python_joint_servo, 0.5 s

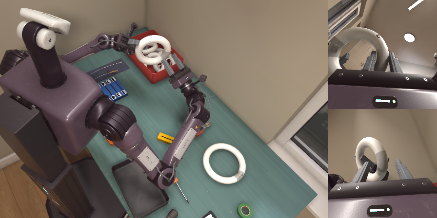R joints -1 36 16 111 -45 51 -108, 471 -204 368, 26 83 49, 95 -14 -28, 65. L joints 38 18 -38 100 -32 50 -75, 413 -99 434, -33 -75 57, -53 65 54, 32. Torso joints 692. Base. Camera -274 -534 1134, 54 23 -81, 50 -86 8
right.servo_j([-0.010, 0.622, 0.283, 1.938, -0.790, 0.887, -1.886])
right.gripper.move(0.065)
left.servo_j([0.671, 0.316, -0.669, 1.753, -0.561, 0.877, -1.305])
left.gripper.move(0.032)
torso.move(0.692)
base.move(0.000, 0.000, 0.000)

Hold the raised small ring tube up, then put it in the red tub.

right.servo_j([0.040, 0.597, 0.236, 1.963, -0.767, 0.819, -1.863])
left.servo_j([0.672, 0.315, -0.670, 1.753, -0.560, 0.876, -1.306])
left.gripper.move(0.000)
